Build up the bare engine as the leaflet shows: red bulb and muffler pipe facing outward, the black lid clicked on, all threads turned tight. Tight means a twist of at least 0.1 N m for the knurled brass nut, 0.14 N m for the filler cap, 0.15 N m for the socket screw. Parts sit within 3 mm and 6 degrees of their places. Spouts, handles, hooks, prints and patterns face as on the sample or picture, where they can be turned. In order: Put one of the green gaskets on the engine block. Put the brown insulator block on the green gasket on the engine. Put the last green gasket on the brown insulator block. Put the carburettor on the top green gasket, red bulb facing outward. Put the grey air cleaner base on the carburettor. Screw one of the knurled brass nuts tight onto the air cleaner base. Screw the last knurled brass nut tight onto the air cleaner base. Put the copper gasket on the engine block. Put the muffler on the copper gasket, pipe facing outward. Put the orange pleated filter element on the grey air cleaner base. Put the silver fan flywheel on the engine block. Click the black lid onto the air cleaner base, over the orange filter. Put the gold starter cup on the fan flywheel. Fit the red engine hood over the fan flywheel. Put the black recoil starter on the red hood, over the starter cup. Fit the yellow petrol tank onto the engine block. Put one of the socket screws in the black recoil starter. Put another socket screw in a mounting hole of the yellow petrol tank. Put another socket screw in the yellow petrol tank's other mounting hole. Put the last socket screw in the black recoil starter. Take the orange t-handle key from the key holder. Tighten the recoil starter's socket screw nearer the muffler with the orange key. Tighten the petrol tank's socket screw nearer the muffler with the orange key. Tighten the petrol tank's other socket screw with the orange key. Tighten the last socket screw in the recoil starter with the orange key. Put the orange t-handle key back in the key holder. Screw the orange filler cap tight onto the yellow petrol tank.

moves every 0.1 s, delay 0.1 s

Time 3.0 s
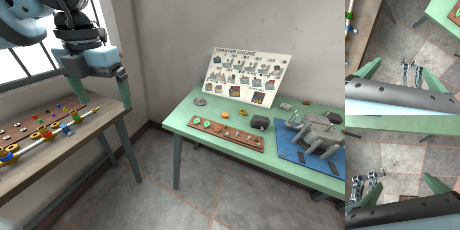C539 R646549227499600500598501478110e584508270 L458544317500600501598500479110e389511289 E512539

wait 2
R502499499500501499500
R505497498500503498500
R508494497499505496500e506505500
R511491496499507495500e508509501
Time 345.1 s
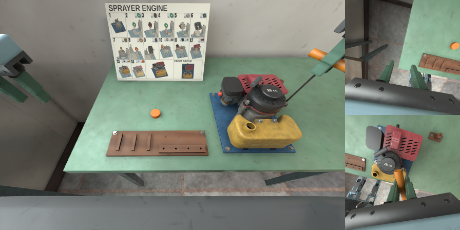C555 R581544310501600499591499541015e631512257 L420554301500600501600500500044e363522253 E500554

R500500500500554500500
R500500500500554500500e499494497
R500500500500555500500
R500500500500555500500
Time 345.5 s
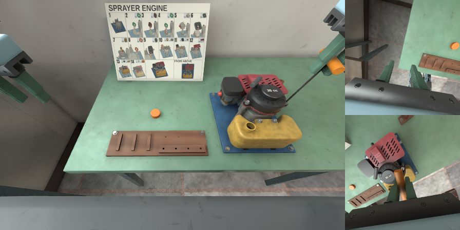C555 R581544310501600499592498461015e630510255 L420554300500600501600500500044e363521253 E500554

R500500500500554500500
R500500500500554500500
R500500500500554500500
R500500500500555500500
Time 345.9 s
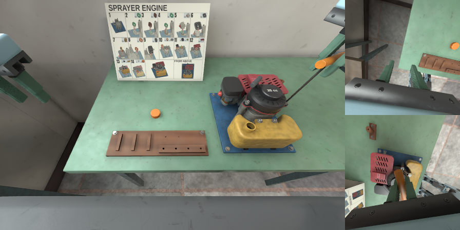C555 R581544310501600499534499406015e630508255 L420553300500600501600500500044e363521253 E500554

R500500500500555500500
R500500500500551500500
R500500500500532500500
hold
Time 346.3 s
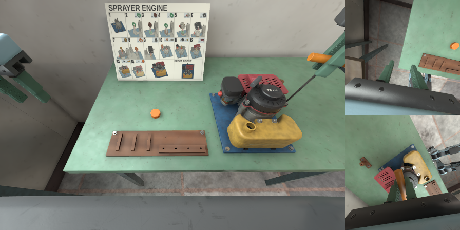C555 R581544310501600499460500408015e630508254 L420553300500600501600500500044e363521253 E500554

hold
R500500500500500500500
R500499500500499500500
R500497500500494500500
R500494500500486500500
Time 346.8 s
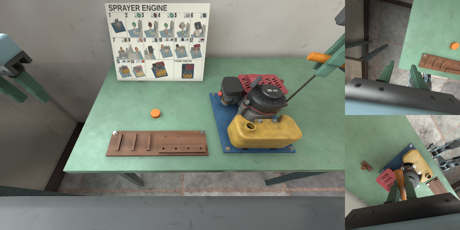C555 R581544310502600499457500410015e630507254 L420553300500600501600500500044e363521253 E500554

R500496500500469500500
R500499500500454500500
R500500500500448500500
R500500500500447500500
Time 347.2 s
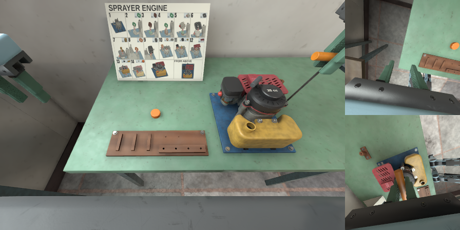C555 R581542310501600499489500401015e630509255 L420553300500600501600500500044e363521253 E500554

R500500499500447500500
R500500499500447500500e501504501
R500500500500447499500
R500500500500447499500
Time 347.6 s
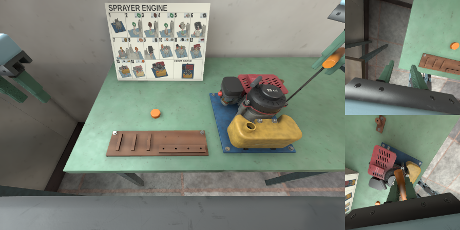C555 R581542310501600499571499430015e631512257 L420553300500600501600500500044e363521253 E500554

R500500500499447500500e499504504
R500500500499447500500
R500500500500447500500
R500500500500447500500e500500500
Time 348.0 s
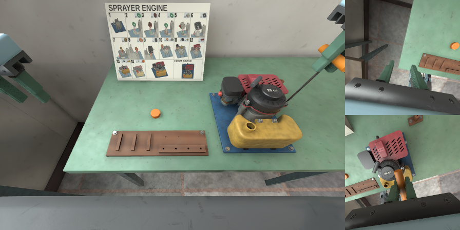C555 R581542310502600499600499502015e630514258 L420553300500600501600500500044e363521253 E500554

R500500500500447500500
R500500500500446500500e500502501
R500500500500446500500
R500500500500447500500e500502501
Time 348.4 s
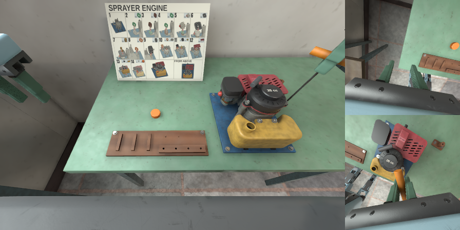C555 R581542310502600499568500574015e630515259 L420553300500600501600500500044e363521253 E500554

R500500500500447500500
R500500500500447500500
R500500500500447500500
R500500500500447500500e500502501
